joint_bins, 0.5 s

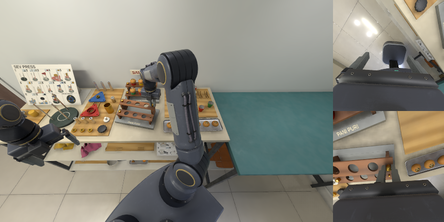R joints -14 31 -34 90 -3 59 40, 486 -326 127, -2 0 -100, -80 -60 1, 15. L joints -22 16 -2 96 -19 76 26, 420 148 250, 0 0 -100, 0 -100 0, 110. Torso joints 538. Base. Head -41 50. Camera 31 -51 687, 48 -42 -77, -66 -75 0

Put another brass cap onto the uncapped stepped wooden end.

128 130 128 131 128 122 128 69 128 128 128 128 128 128 128 255 128 128 128 128 128 128
